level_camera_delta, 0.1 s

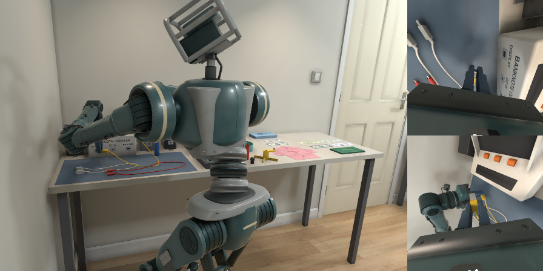R -371 246 1321, -70 63 -34, 34 71 62, 14. L -475 395 1233, 1 99 15, 6 -15 99, 7. Base. Camera 460, 1 24 97, 100 -3 0

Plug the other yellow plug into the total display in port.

R500500500500500500487 L527485509533501508493 B500500500
